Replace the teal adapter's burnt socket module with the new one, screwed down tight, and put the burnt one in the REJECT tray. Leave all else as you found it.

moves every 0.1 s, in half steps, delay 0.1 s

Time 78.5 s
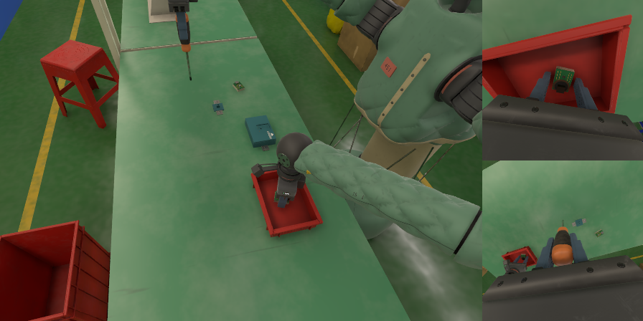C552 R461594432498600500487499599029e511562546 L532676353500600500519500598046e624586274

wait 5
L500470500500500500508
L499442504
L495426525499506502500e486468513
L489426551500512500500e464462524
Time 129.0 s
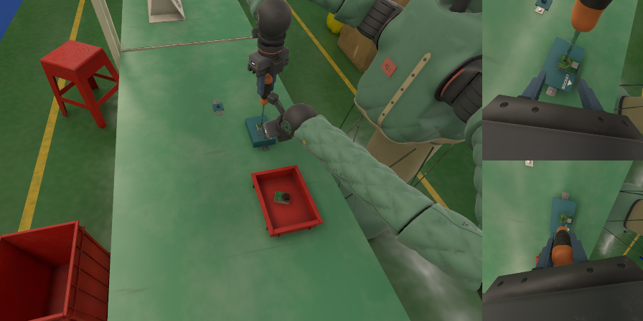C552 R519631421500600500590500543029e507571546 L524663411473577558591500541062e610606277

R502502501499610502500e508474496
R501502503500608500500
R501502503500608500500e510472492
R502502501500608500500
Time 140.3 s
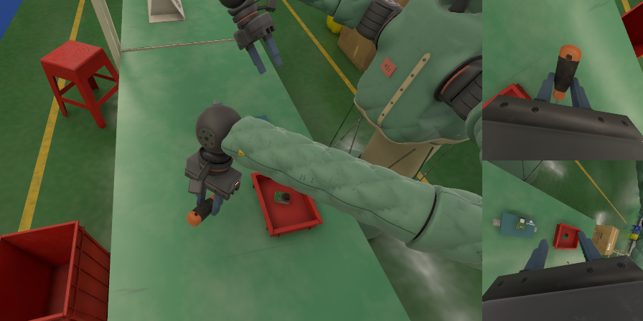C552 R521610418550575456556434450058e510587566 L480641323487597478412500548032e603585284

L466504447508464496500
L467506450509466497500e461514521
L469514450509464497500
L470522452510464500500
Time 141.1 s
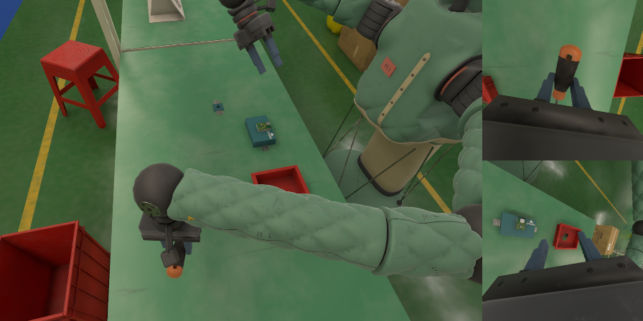C552 R521610418550575456556434450058e510587566 L466654303500600490400500496032e592594289

L491558489509464501500e475536515
L495560494510466502500
L498560499509466504500
L502552501508474503500
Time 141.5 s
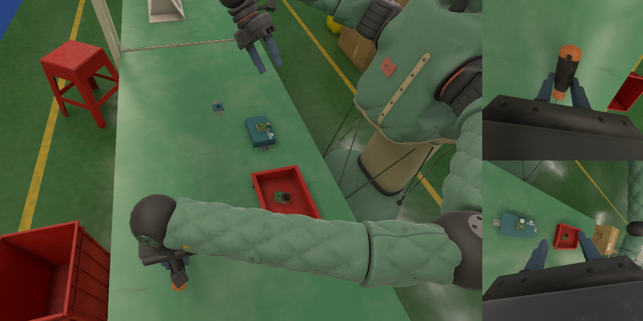C552 R521610418550575456556433450058e510587566 L464667301501600498405500470032e591601289

L502540501503486502500
L501522503502494501500
L502506504
hold
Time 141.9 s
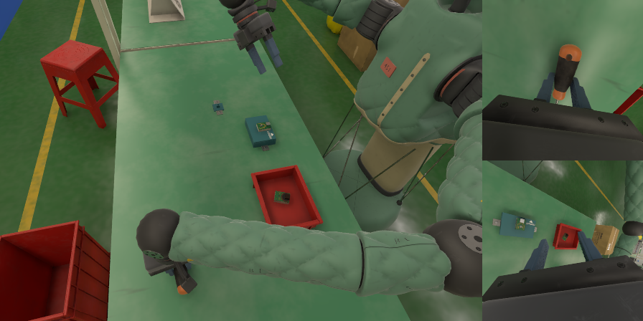C552 R521610418550575456556434450058e510587566 L464674301500600500407500463032e591605289

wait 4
L502494501
hold
hold
hold
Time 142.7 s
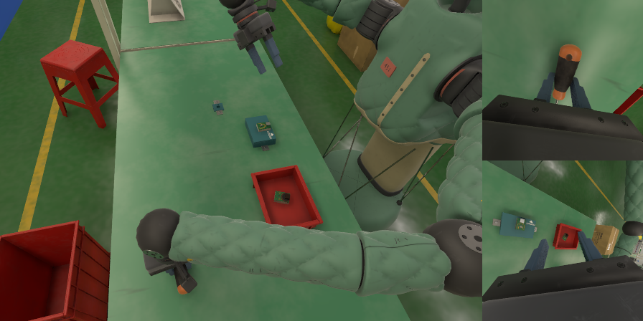C552 R521610418550575456556433450058e510587566 L464674301500600500407500463032e591605289

L503502499
L503510499
L503512499
L502510501500500500532
L503504502e485510511
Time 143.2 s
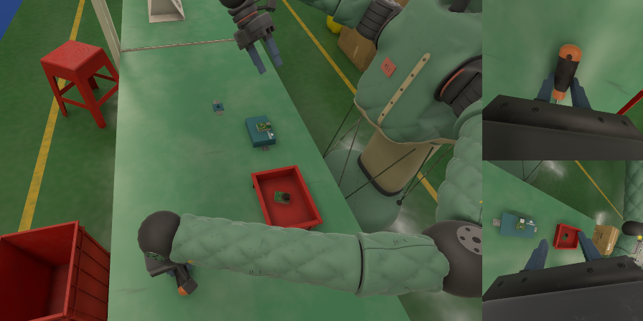C552 R521610418550575456556433450058e510587566 L464676301500600500407500463032e591606289

Le485506511
hold
L502498501
hold
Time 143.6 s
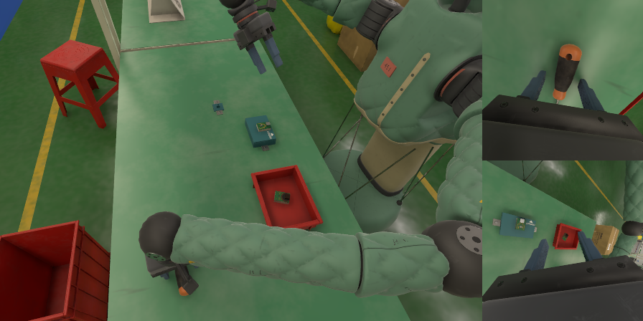C552 R522610418550575456556434450058e510587566 L465677301500600500407500463064e591606289

hold
hold
L502468501
L502438501
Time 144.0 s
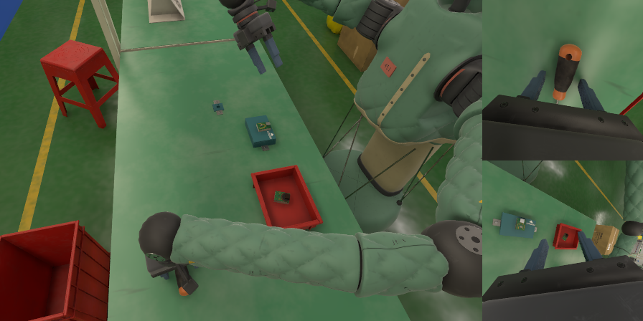C552 R521610418550575456556433450058e510587566 L465676301500600500407500463064e591606289

L502414501e488470514
L502406501e487466515
L502422501e487474515
L502448501
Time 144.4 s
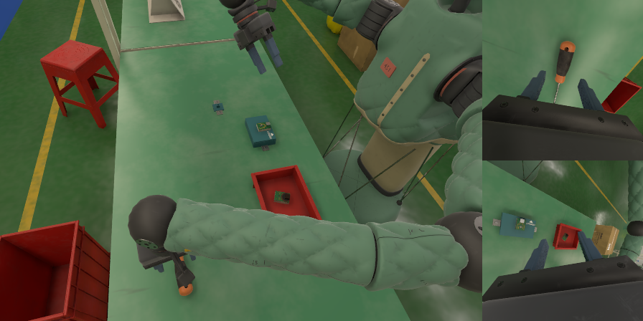C552 R522609418550575456556433450058e510587566 L465657301500600500407500463064e592597289

L502474501
hold
hold
hold
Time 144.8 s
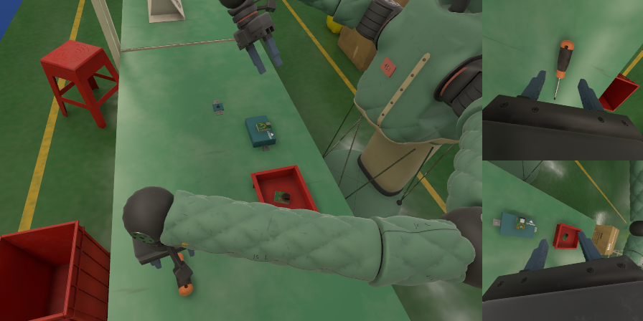C552 R521610418550575456556433450058e510587566 L465654301500600500407500463064e592595290

hold
hold
hold
hold
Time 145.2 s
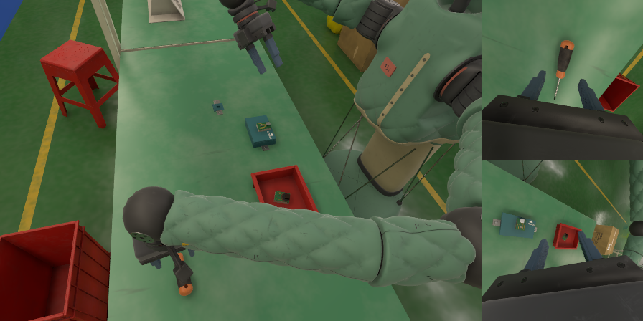C552 R521610418550575456556433450058e510587566 L465654301500600500407500463064e592595289

hold
hold
hold
hold
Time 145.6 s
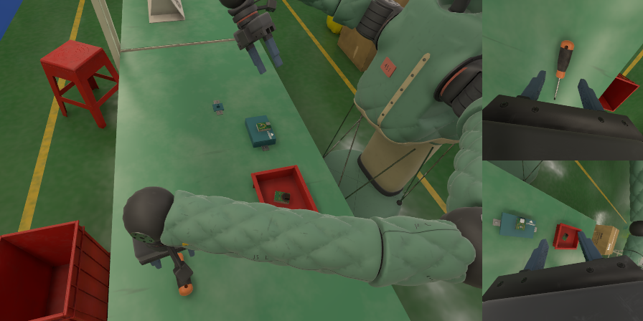C552 R521610418550575456556433450058e510587566 L465654301500600500407500463064e592595289

done
